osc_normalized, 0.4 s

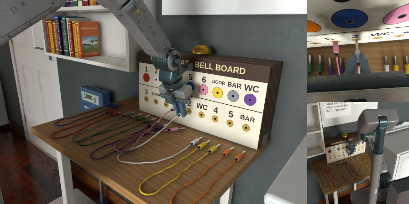R 750 49 74, 41 8 -91, 18 -98 0, 12. Camera 160 -542 394, 58 75 -32, 79 -61 1

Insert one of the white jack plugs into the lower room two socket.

[0.140, 0.026, 0.000, 0.000, 0.000, 0.000, 0.99]
